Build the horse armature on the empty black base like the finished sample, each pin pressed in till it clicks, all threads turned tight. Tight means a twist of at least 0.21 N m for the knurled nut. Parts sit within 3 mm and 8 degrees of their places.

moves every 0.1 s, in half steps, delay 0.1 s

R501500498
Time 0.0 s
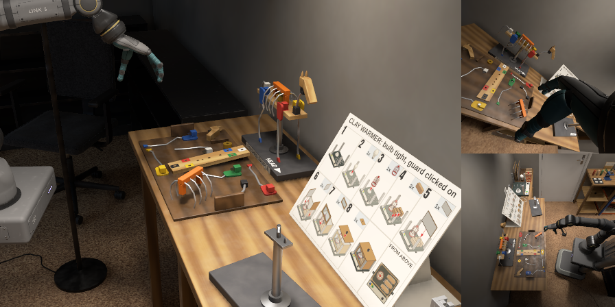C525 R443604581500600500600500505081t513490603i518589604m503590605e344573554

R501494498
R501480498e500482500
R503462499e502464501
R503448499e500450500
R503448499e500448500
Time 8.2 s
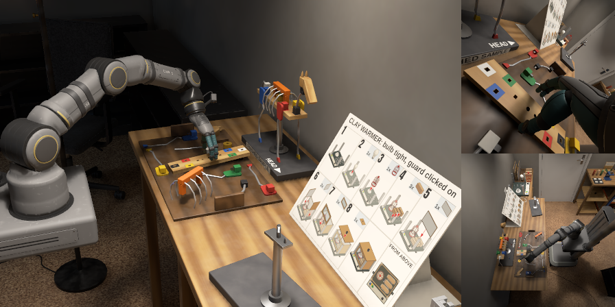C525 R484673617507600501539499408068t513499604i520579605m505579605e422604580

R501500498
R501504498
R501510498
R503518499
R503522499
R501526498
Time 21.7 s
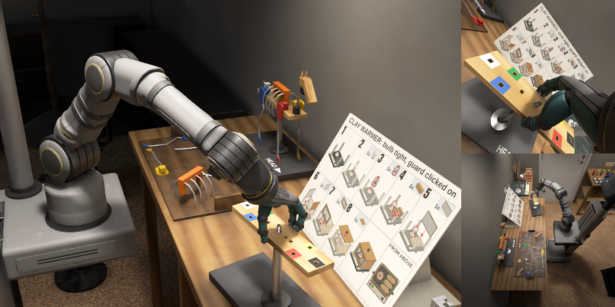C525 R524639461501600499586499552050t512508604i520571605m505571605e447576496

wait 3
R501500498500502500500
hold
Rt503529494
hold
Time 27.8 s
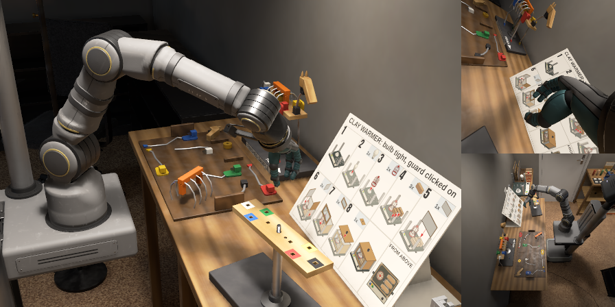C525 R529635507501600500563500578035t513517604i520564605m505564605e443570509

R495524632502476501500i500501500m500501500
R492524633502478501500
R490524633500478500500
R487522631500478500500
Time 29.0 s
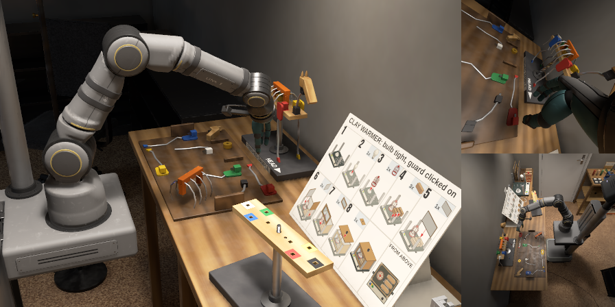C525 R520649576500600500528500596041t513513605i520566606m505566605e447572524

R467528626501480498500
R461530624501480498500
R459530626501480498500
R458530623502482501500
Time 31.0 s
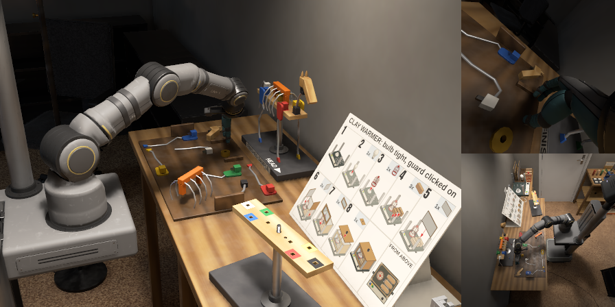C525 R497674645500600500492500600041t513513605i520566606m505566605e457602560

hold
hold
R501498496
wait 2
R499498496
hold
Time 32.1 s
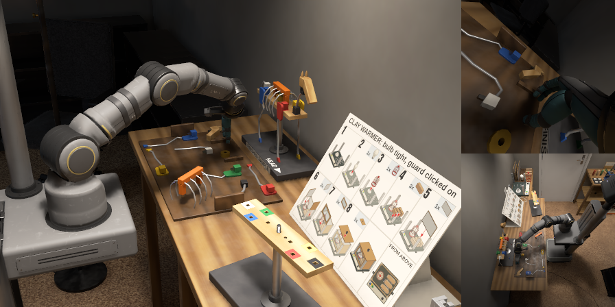C525 R497674644500600500492500600041t513513605i520566606m505566605e457601560

R511460474493522502500
R515452465491532501500
R515452459491538501500
R507464456494540500500
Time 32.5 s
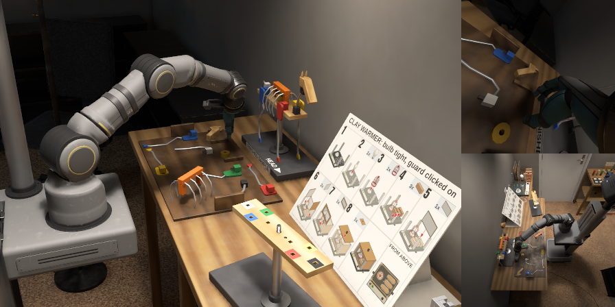C525 R499668641499600496504504600041t513513605i520566606m505566605e454595558

R501480456496540499500
R492508457501538496500
R485528460506534496500
R480544467508528496500
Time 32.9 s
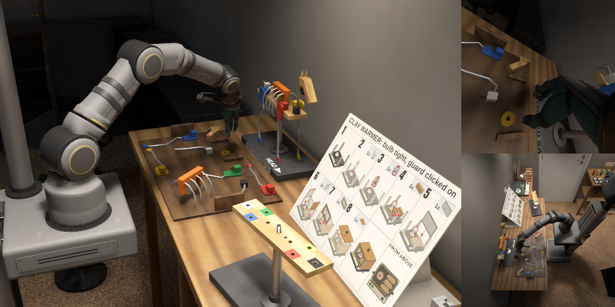C525 R500664633499600494528506596041t513513605i520566606m505566605e448586555

R479548475508520496500
R485540484507512498500
R491528490504508499500
R496514494
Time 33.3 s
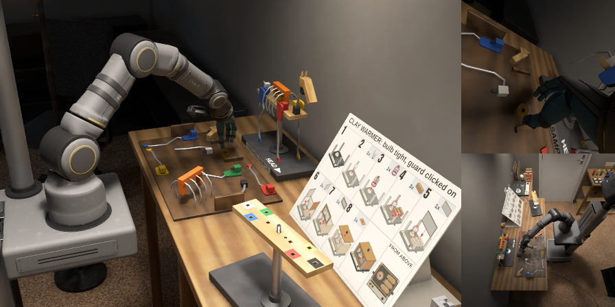C525 R496672629500600499541501591041t513513605i520566606m505566605e446582553

hold
hold
hold
R503502499
R503508499
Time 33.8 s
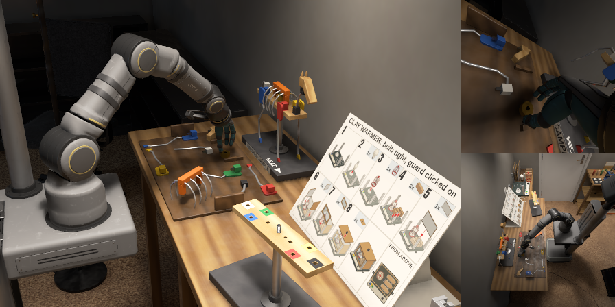C525 R495674628500600500543500590041t513513605i520566606m505566605e446583553

R503516499
R503522499
R501524498
R501524498
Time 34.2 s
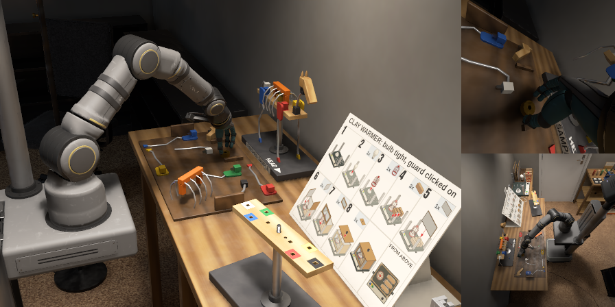C525 R496676628500600500543500590041t513513605i520566606m505566605e448584553

R501518498
R501512498
R501506498
hold
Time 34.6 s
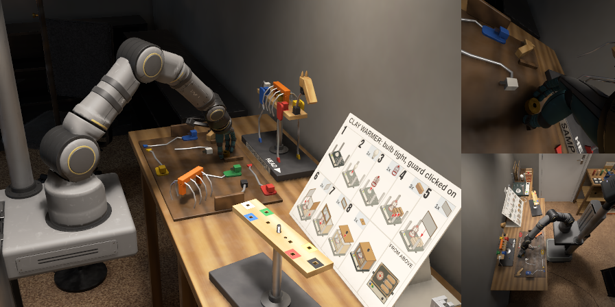C525 R496680628500600500543500590041t513513605i520566606m505566605e449586554

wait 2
Rt500504500i500496500m500497500
Rt500506500i500494500m500495500
Rm500495500
Rt500505500i500494500m500495500
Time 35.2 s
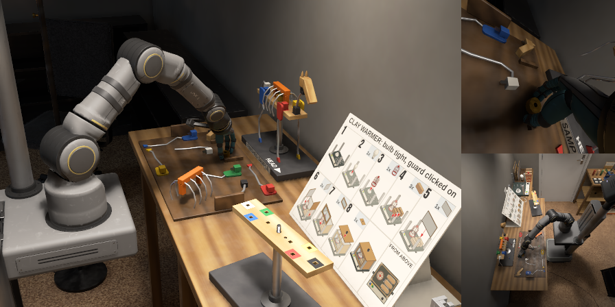C525 R496680628500600500543500590035t513515605i520563606m505563605e450586554

Rt500505500i500494500m500495500
Rt500505500i500494500m500495500
Rt500505500m500495500
Rt500500499i500499500m500495500
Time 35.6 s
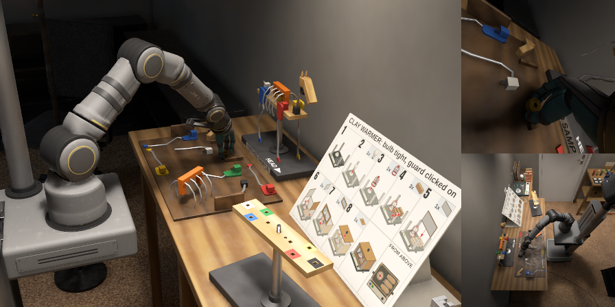C525 R496680628500600500543500590024t513520605i520557606m505557605e450586554

Rt501507498i499495499m500498499
Rt502518495i499490497m500494497
Rt503526491i498487495m499491495
Rm499490496
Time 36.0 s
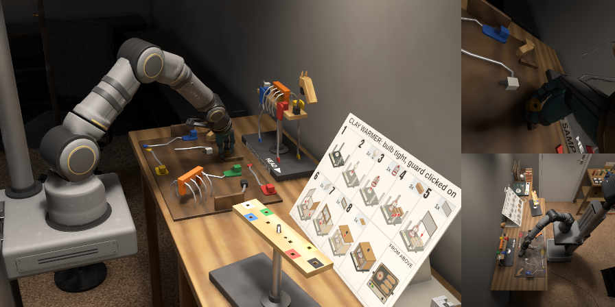C525 R496680628500600500543500590022t513521604i520555606m505556605e450586554

Rt502525492i498487496m500489496
Rm500489496
Rt502525491i498486496
Rm499488495
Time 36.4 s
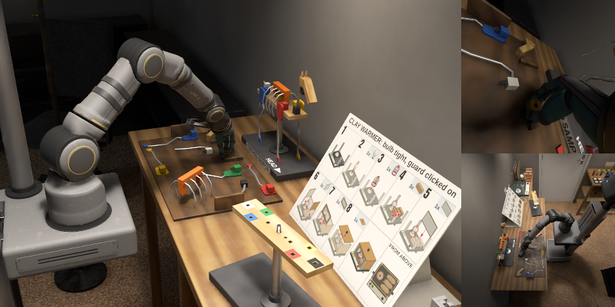C525 R496681628500600500543500590020t513523604i520554606m505556605e450586554

Rt503526490i498486495
hold
Rt503527490i497485495m500487495
R501494498
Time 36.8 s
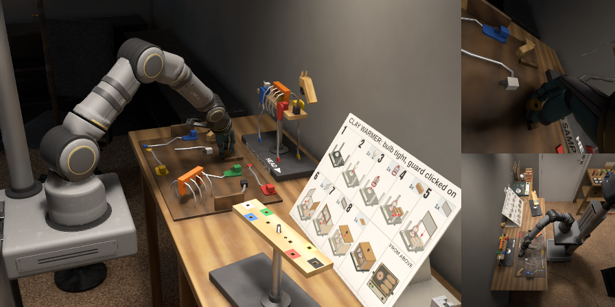C525 R496680628500600500543500590020t512523604i521554606m505556605e450586554

R501488498
R501472496
R503458492500498500500
R509442482500494500500
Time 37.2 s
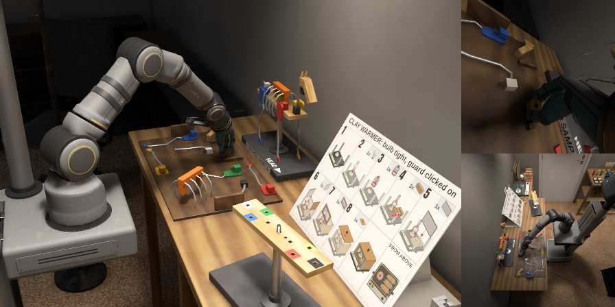C525 R496679628500600500543500590020t512523605i520554606m505556605e449585554

R519432466500492500500
R529428444500486500500
R537428426500482500500
R545434410500478500500e506472436
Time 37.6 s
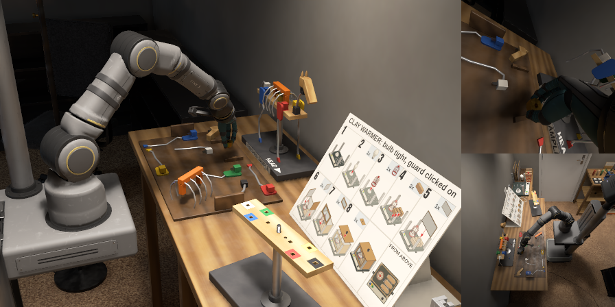C525 R498668623500600500539500592020t512523605i520554606m505556605e447580548

R548442403499476502500
R546452408499476502500
R539460421499480502500
R529472443500486500500
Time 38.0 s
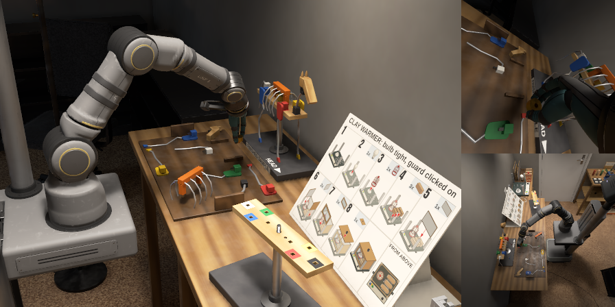C525 R506658608500600500526500597020t512523605i520554606m505556605e449575537

R519480460498490499500
R509490480
hold
hold
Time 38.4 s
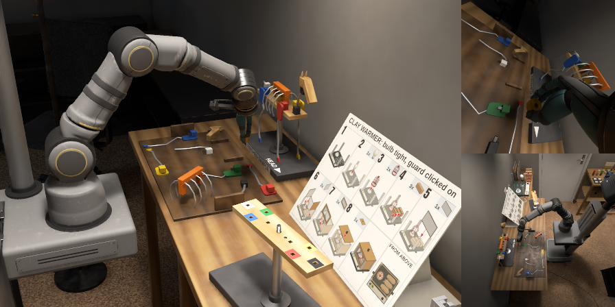C525 R510654600500600499518501598020t512523605i520554606m505556605e449575533

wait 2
R501498498
B500498500
B500491500
B500481500
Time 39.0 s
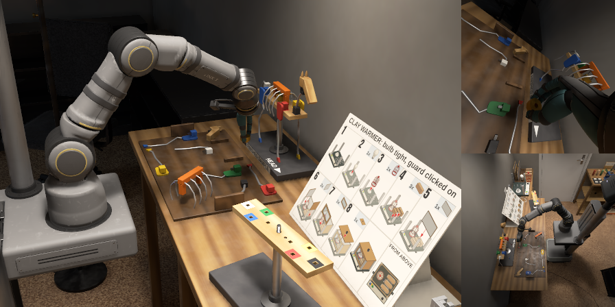C525 R510653599500600499518501598020t512523605i520554606m505556605e450575533

Rt504527489m500487494 B500470500
R502498494502500501500 B500460500
B500452501
B499445501
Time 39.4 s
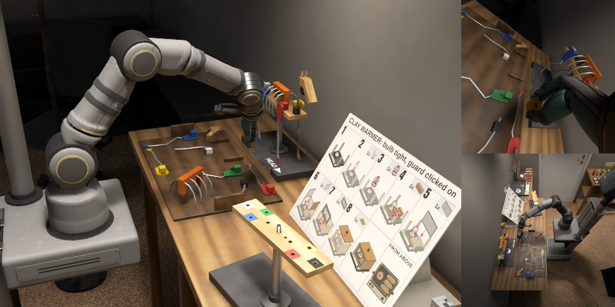C525 R514653589500600499518501598020t512523604i520554606m506556605e453575522

B499438501
B500433500
B500429500
R503500499 B500427501
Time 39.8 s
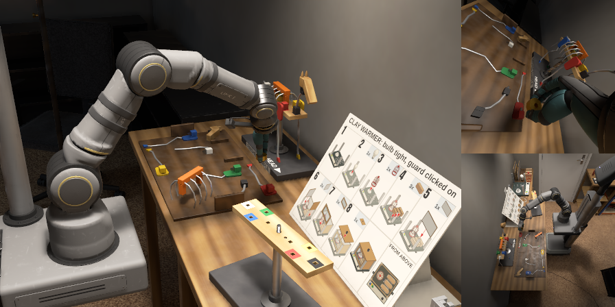C525 R522653566500600499518501598020t512523604i520554606m506556605e461575499

B500427501
B500429501
B499432500
B499436501
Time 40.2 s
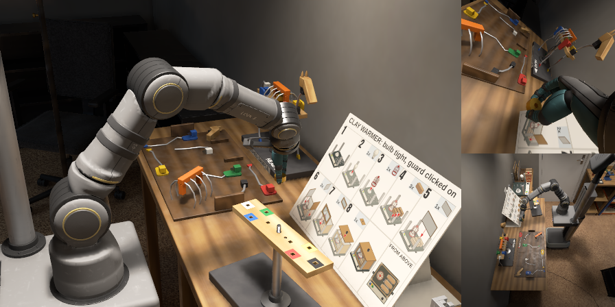C525 R532653538500600499518501598020t512523604i520554606m506556605e471575471

B500441501
B500448501
B500456500
B500466500
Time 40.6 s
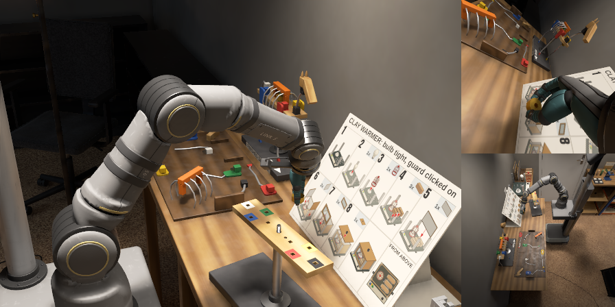C525 R540653515500600500518500598020t512523604i520554606m506556605e480575448

B500476500
B500487500
hold
hold
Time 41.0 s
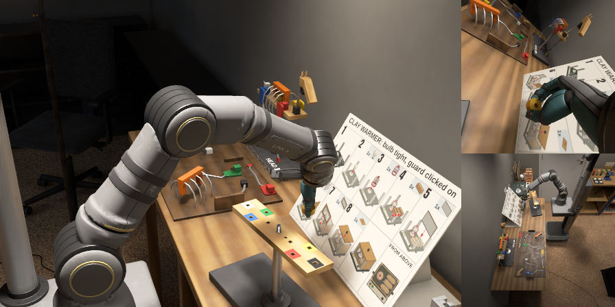C525 R544653504500600500518500598020t512523604i520554606m506556605e483575438

hold
hold
hold
R497494490
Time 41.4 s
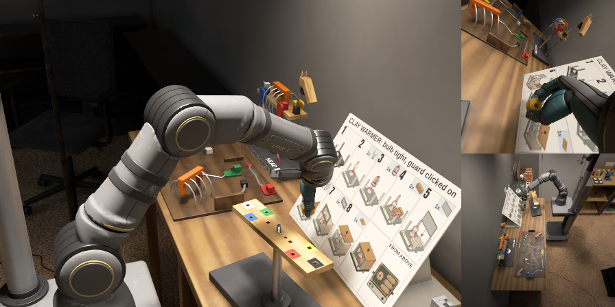C525 R544654505500600499518501598020t512523604i520554606m506556605e483575438

R493488483
R485476465
R480464450
R471452428t504526490m499487494
